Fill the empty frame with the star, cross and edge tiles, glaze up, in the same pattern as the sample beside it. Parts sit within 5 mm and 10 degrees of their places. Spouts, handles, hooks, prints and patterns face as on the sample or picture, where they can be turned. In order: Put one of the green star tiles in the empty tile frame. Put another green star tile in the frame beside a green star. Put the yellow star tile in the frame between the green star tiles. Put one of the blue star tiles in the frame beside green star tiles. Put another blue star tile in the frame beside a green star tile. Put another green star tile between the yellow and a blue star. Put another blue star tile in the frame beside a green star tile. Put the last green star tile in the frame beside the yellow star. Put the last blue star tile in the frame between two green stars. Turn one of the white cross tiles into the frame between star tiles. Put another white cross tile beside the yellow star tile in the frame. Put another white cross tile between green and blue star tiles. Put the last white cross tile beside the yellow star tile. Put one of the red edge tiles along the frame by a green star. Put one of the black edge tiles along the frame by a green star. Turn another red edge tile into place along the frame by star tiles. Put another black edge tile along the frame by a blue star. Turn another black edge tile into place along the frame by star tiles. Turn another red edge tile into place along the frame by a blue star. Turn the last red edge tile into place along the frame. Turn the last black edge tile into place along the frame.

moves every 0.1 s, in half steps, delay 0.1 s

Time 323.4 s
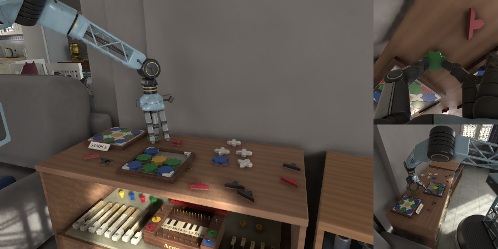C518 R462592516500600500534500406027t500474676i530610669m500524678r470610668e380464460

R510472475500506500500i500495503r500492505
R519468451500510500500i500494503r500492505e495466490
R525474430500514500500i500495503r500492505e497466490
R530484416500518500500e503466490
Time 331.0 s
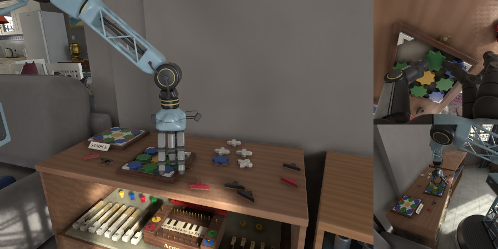C518 R487593453500600498501498400027t500473676i530614665m500524678r470616665e398449454

R502484500i500507494r500506495
R516474501500496500500i500504496r500503498
R534468504502492500500t500499500m500501500e516490495
R565470508502484500500t500498500m500502500e542502495
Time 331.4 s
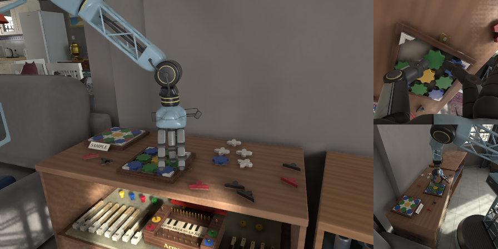C518 R489589454500600499503499400030t500472676i530624657m500525678r470624657e399447454

R591478512502478500500e566512494
R613488517502474500500e588524492
R623494516502472500500e598534492
R619502514500472500500
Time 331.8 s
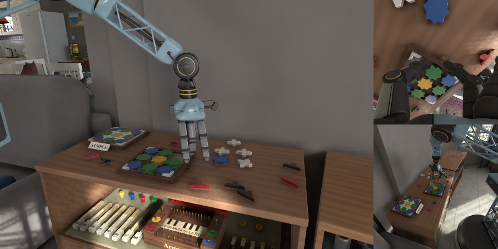C518 R508585456500600500519500402034t500470676i530625657m500527678r470625657e415451452

R605506515502474500500
R577508511502482498500
R549504507502488498500
R522504505
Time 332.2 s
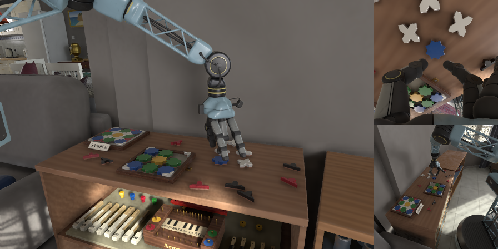C518 R528586459500600500535500406034t500470676i530625657m500527678r470625657e429458450

hold
R500500500
hold
hold
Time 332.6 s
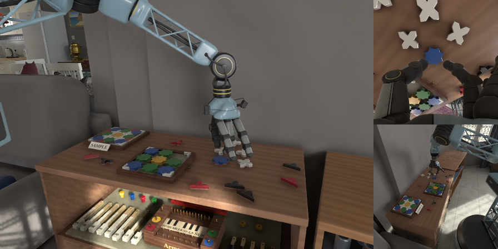C518 R530587459500600500536500407034t500470676i530625657m500527678r470625657e430458449

hold
R498512500500502500500
R498524502
R498534502500504500500e503528508
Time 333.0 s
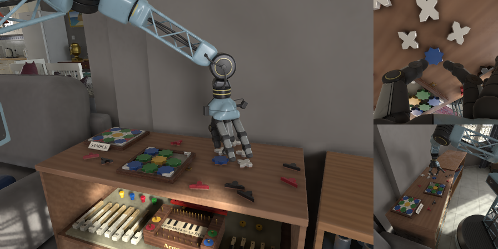C518 R529589459500600500535500406034t500470676i530625657m500527678r470625657e431459450

R498532502
R498528500
R500520500t500502500m500497500
R500512500t500505500m500494500
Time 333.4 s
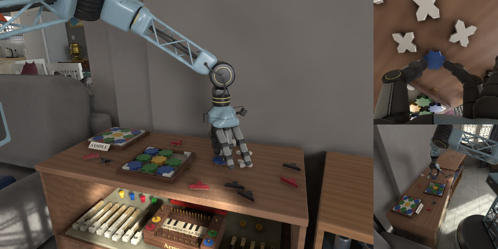C518 R529595459500600500534500406033t500470676i530625657m500527678r470625657e431464451

hold
Rt500505500m500494500
Rt500506500m500499500
R498502500t500503500m500499499
Rt500504498i500499501m500492497r500499501
R500500500t500506497i500495504m500486495r500493506
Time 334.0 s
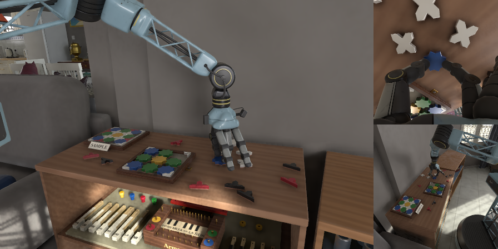C518 R529595459500600500534500406027t500475677i530625657m500525679r470625657e431464451

R500492500t500509496i500493506m500482494
R498478500t500509497i500492506r500492506
R486464503500504500500i500492506r500492506
R470458506500508500500i500492506r500492506
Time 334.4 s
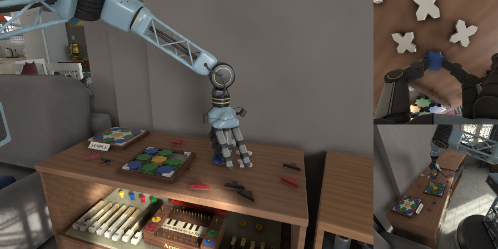C518 R529593459500600500534500406026t500474676i530617663m500524679r470617663e430461451

R445464512500514500500i500492505r500492505
R423472517500520500500i500492505r500492505e427470515
R403486520500524500500i500492505r500492505e411480520
R393500523498526500500i500492504r500492505
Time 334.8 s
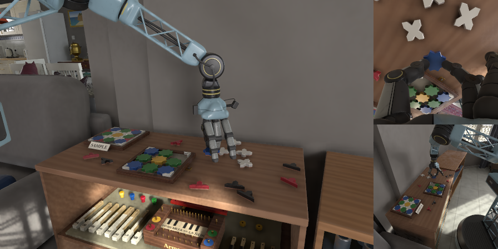C518 R516586462500600501523501403026t500474676i530608669m500524679r470607670e416454453

R397506521498526500500i500492504r500492505
R411508518500524502500i500493504r500493503
R435510512500518502500
R458508509500510502500i500496503r500497501
